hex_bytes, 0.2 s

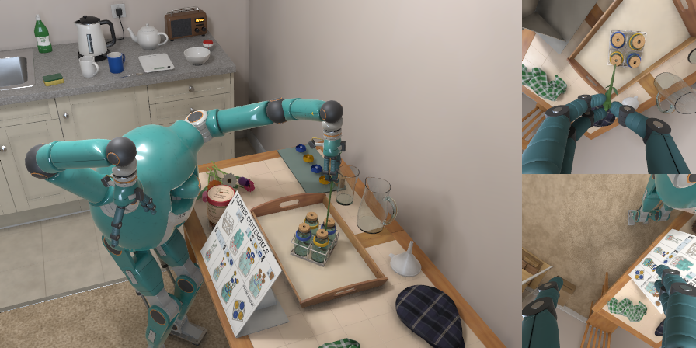R -319 949 1049, 0 100 0, 46 0 89, 126, tips 0 -75 146, 12 74 147, -12 74 147. L 274 1051 1419, 12 98 -16, 43 9 90, 3, tips 0 9 144, 12 -12 144, -12 -10 147. Base. Camera 1454, 1 59 80, 100 -2 0

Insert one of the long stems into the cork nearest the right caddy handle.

80080080080080080000080080080080080080080080080083D7FB804800800800FFF800800800800800800800800800800800800
